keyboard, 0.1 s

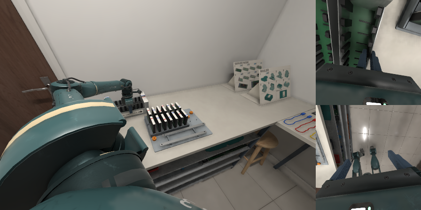R 371 225 29, 0 100 0, 59 0 -81, 110. L -197 485 593, 0 100 0, 34 0 -94, 12. Base. Head 54 36. Camera 538, 0 59 81, 100 0 0

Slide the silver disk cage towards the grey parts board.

L> x12
